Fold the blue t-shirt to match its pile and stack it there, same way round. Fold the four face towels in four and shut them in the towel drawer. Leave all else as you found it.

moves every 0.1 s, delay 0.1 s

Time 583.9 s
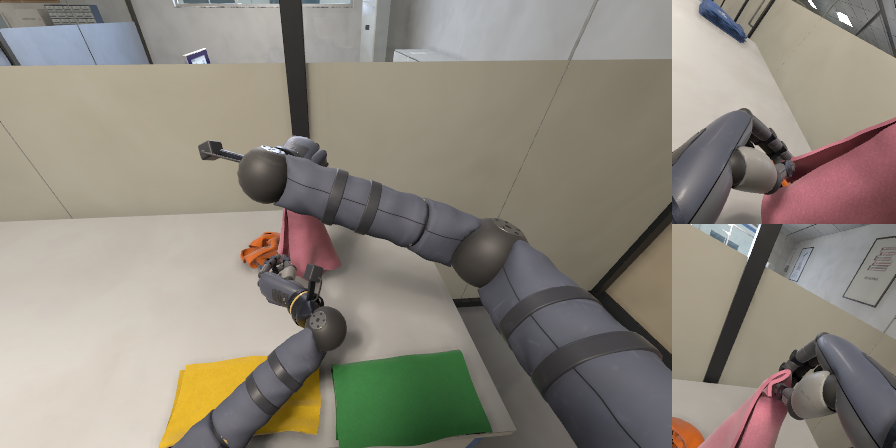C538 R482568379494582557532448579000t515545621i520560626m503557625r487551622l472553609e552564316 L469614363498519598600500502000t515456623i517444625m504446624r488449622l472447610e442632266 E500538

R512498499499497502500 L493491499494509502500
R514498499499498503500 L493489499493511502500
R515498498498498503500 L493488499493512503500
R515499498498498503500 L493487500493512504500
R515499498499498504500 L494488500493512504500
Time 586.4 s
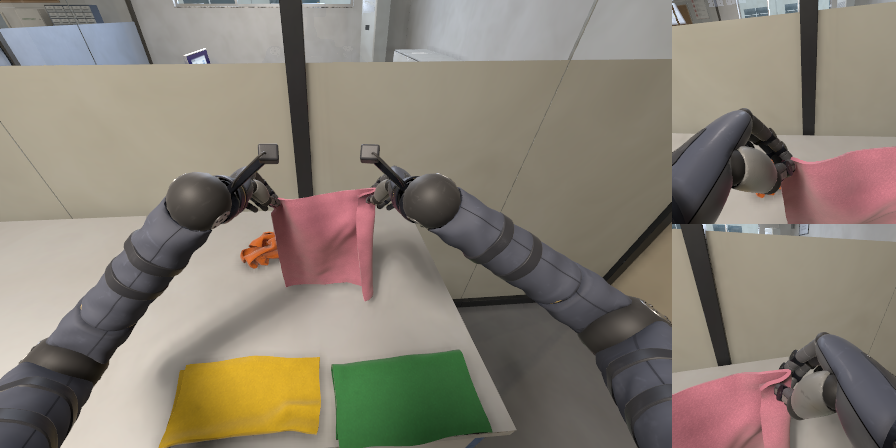C538 R520580372453575546546476585000t515545621i520560626m503557625r487551622l472553609e598585300 L471576367540580546544527414000t516456623i516443625m504446624r488449622l472447610e407598294 E500538

R507520496501509510500 L518481507500504511500
R506520496502510510500 L518483507501503510500
R505519496502511509500 L519484507501503509500
R504518496502511509500 L519486506501502509500
R503517496503511509500 L519489506501501508500
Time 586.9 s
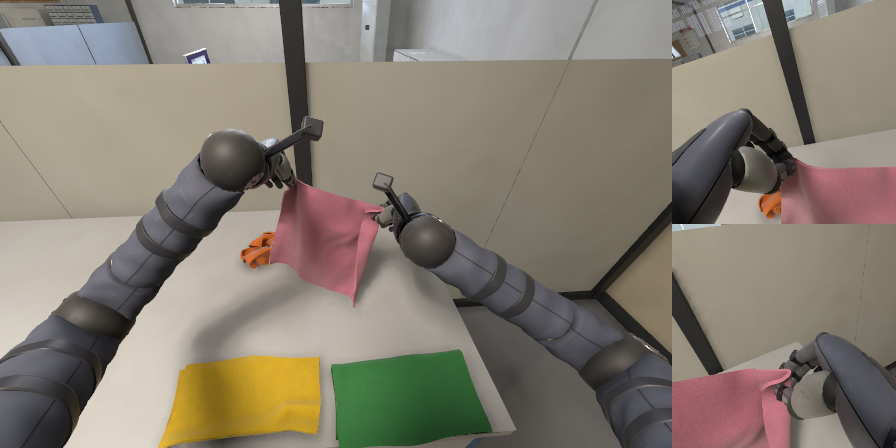C538 R524590371450564558565484574000t515545621i520560626m503557625r487551622l472553609e599596294 L480566371526586544532535412000t516456623i516443625m504446624r488449622l472447610e416587305 E500538

R502517496504511508500e494517492 L519491506501500508500
R501516497504511507500e492515493 L518492506501499508500
R500515497504511507500e489516493 L519495505501498507500
R500515497505512507500e487517493 L519498504501498507500
R499514497505512507500 L519500504502497507500
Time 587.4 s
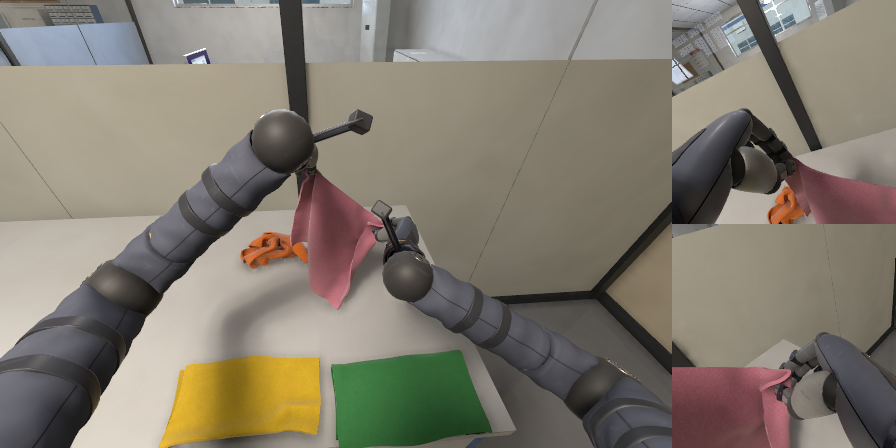C538 R525599369454552572581490558000t514545621i520560626m503557625r487551622l472553609e594606289 L490563374513588545527541413000t516456623i516443625m504446624r488449622l472447609e427578311 E500538

R499513498505511507500 L518500505502497507500
R499512498505511506500 L518499505501497507500
R499512498506512506500 L518499504501497506500
R498512498506512505500 L519500503501497506500e520488504
R498511498506512505500 L518500504501496506500
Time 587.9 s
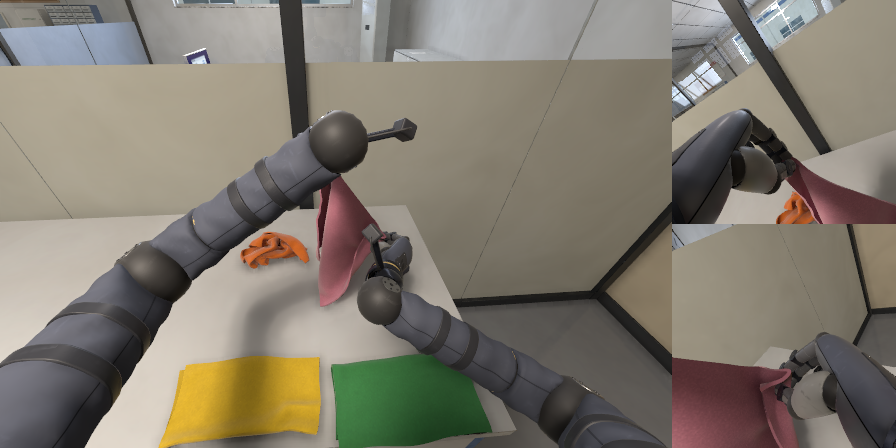C538 R525605369466539586592496538000t514545621i520560626m503557625r487551622l472553609e586615286 L500563377498588547527546415000t516456623i516443625m504446624r488449622l472447610e438573314 E500538

R498510498506513505500 L518500504501496505500
R498509499506512504500e473516492 L518500503501497505500
R498507499505511502500e472518488 L516501503500497504500e519489501
R498505498504509502500e475514489 L513500502500497503500e514487501
R498504499503507502500e483508493 L509500501501498502500e510488501
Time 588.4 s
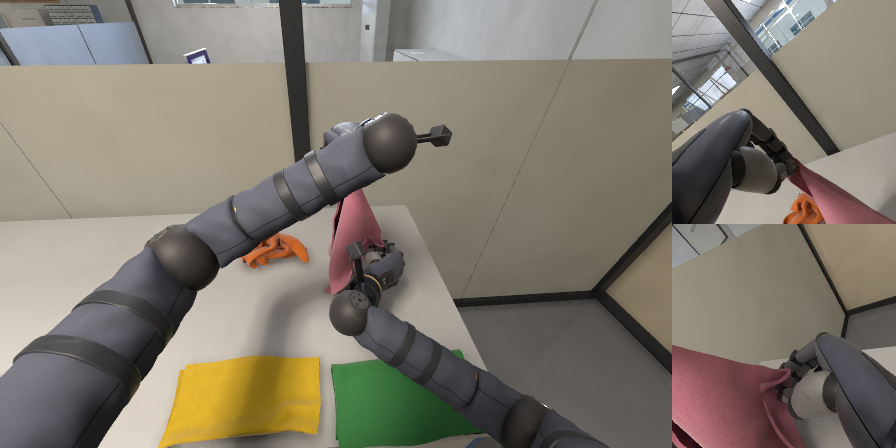C538 R524609368484528595599499517000t514545621i520560626m503558625r487551622l472553609e573622282 L509563379487587547528549417000t516456623i516443625m504446624r488449622l472447609e450567315 E500538

R499503500503505501500 L506500500501498502500e505492500
L504500500500499501500e504495500
hold
R500500499
hold
